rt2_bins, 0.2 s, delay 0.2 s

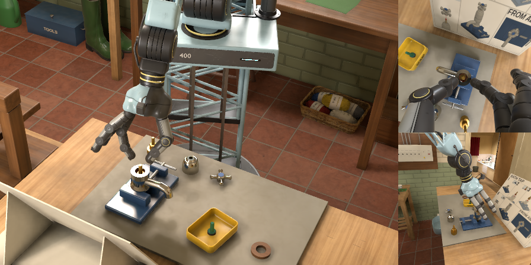R 683 -130 150, 38 -11 -92, -17 -98 5, 25, tips 0 -26 175, 30 106 170, 0 23 178, -30 107 170. Base. Camera 1825 45 1144, -78 -2 -63, -6 100 4

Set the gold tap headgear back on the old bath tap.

0 95 131 122 128 149 153 156 128 124 128 128 131 127 128 133 128 128 129 127 128 128 128
